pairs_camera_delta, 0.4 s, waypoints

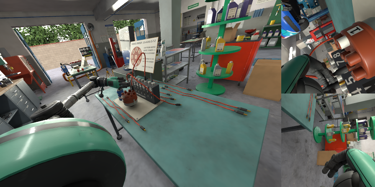R 522 94 -135, 73 52 44, -10 -55 83, 24, tips 15 27 124, 24 66 126, 6 66 126, -10 41 65, -22 39 59. L -94 -74 689, 78 -20 59, -63 -29 73, 9, tips 15 -35 124, 24 -58 125, 5 -59 125, -10 -43 56, -22 -42 51. Base. Head 51 22. Camera 1240, -17 -85 -49

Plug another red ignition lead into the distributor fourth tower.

R: position x=+0 y=+0 z=+0 grip=-1 thumb thumb_x=+0 thumb_y=+0 thumb_z=+1 index index_x=+0 index_y=-1 index_z=+0 middle middle_x=+0 middle_y=+0 middle_z=-1 ring ring_x=+0 ring_y=+0 ring_z=+0 little little_x=+0 little_y=+0 little_z=-1 | L: position x=+0 y=-2 z=-1 rotation rx=+0.0 ry=+0.0 rz=-0.1 grip=-9 thumb thumb_x=+1 thumb_y=-16 thumb_z=-6 index index_x=-1 index_y=+5 index_z=-2 middle middle_x=+0 middle_y=+9 middle_z=-5 ring ring_x=-1 ring_y=+0 ring_z=+0 little little_x=+0 little_y=+0 little_z=+0 | base forward=+0 left=+0 turn_left=+0.0
